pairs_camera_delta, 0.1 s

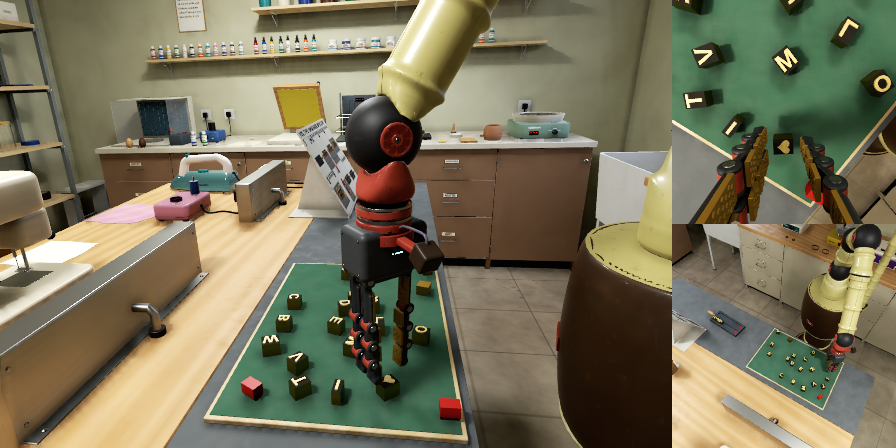R 62 167 550, 4 95 32, 87 -19 45, 36. Base. Camera 400, -4 -95 -32

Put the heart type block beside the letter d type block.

position x=+3 y=+14 z=-1 rotation rx=-0.3 ry=+0.0 rz=-0.1 | base forward=+0 left=+0 turn_left=+0.0
